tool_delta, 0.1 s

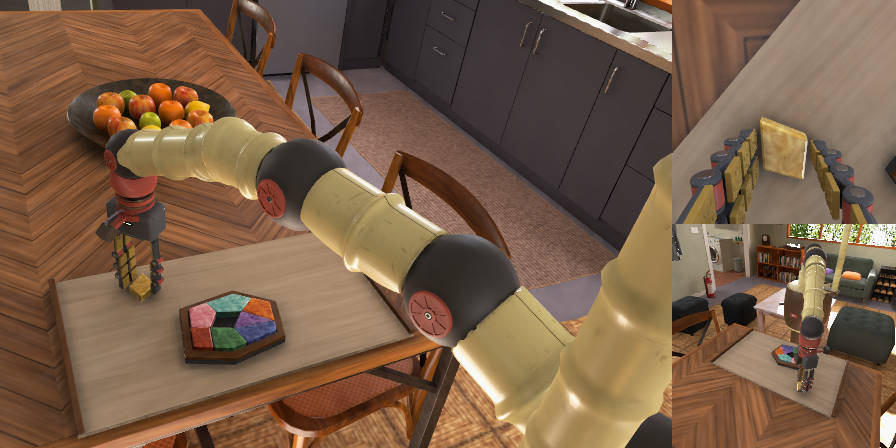R -270 801 864, 0 100 0, 95 0 -32, 47. Camera 842, 8 58 81, 99 -13 0

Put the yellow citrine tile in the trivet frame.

R500500500500500500488
